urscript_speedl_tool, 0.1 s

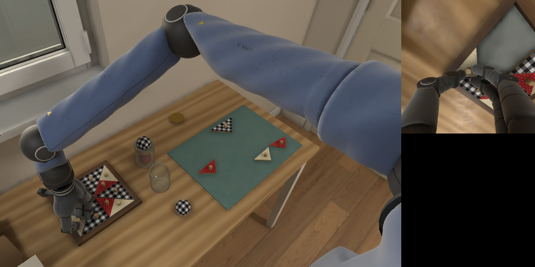R -334 894 449, 0 100 0, 17 0 98, 11, tips 0 -17 175, 15 17 177, -15 16 177. Camera 1691, 4 72 69, 100 -6 0

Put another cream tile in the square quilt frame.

speedl(in_tool([-0.030, 0.022, -0.109, 0.02, -0.01, 0.09]), a=5)
rq_move(239)
set_thumb([0.000, 0.000, 0.000])
set_index([0.000, 0.000, 0.000])
set_middle([0.000, -0.011, -0.004])
